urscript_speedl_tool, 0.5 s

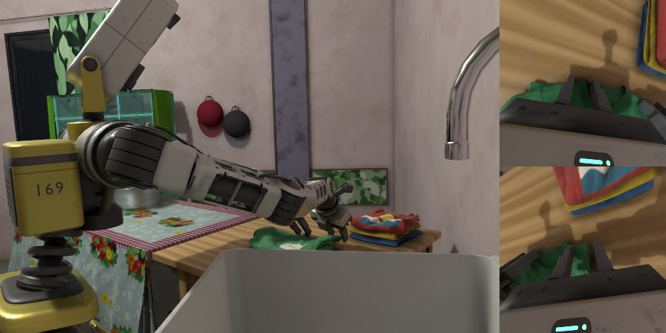R 247 361 1174, 33 79 52, 71 17 -69, 37. L 156 378 1288, 49 81 33, 71 -15 -69, 31. Base. Camera 400, -1 12 99, 100 5 0

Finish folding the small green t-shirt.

speedl(in_tool([-0.006, 0.002, 0.008, 0.00, 0.00, 0.00]), a=5) # right
rq_move(168) # right
speedl(in_tool([-0.004, 0.001, 0.003, 0.00, 0.00, 0.00]), a=5) # left
rq_move(182) # left
set_base([0.000, 0.000, 0.000])
